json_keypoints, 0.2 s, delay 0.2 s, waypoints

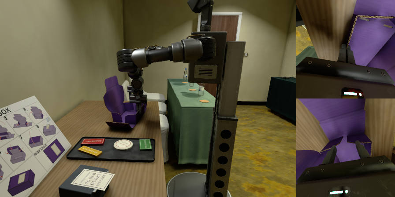R 517 -104 907, 3 7 -100, -100 1 -3, 60. L 441 55 883, -1 -10 -99, 100 0 -1, 3. Base. Camera 146 1204 1299, 19 -95 -26, -98 -20 1
{"right": {"points": [513.3, -112.0, 1026.3, 556.6, -104.7, 907.8, 477.0, -103.6, 905.5]}, "left": {"points": [442.7, 67.6, 1002.2, 452.5, 55.1, 882.7, 429.8, 55.0, 883.0]}, "base": [0.0, 0.0, 0.000]}

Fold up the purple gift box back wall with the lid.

{"right": {"points": [515.1, -112.7, 1016.1, 552.2, -104.7, 896.4, 478.7, -103.7, 896.3]}, "left": {"points": [445.7, 68.3, 999.4, 452.9, 56.0, 879.8, 432.5, 55.8, 880.3]}, "base": [0.5, 0.0, 0.001]}
